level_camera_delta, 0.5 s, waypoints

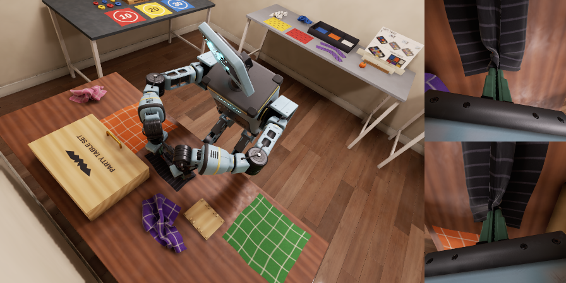R -86 949 679, 12 98 15, -44 19 -88, 2. L 47 948 552, 12 98 15, 85 -18 49, 2. Base. Camera 1005, 15 76 63, 98 -19 0

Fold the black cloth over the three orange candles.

R497501497494460496498 L497501496504541507498
